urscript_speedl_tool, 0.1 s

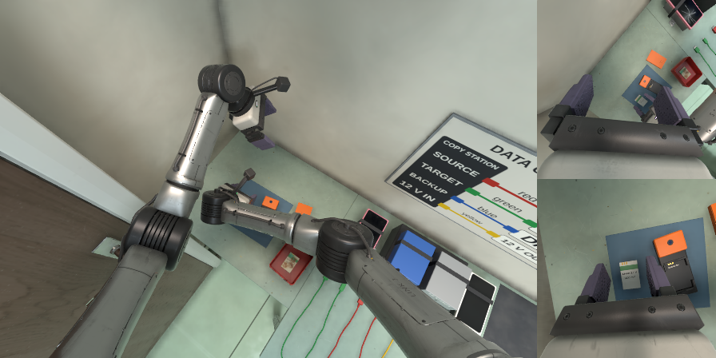R -79 781 294, 32 81 50, 84 0 -54, 57. L -4 556 392, 53 85 -2, -4 0 -100, 94. Head -5 66. Camera 847, 0 91 41, 100 0 0

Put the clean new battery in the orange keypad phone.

speedl(in_tool([-0.054, 0.000, 0.076, 0.00, 0.00, 0.00]), a=5) # right
rq_move(118) # right
speedl(in_tool([0.000, 0.000, 0.000, 0.00, 0.00, 0.00]), a=5) # left
rq_move(0) # left
set_head([0.00, 0.00])
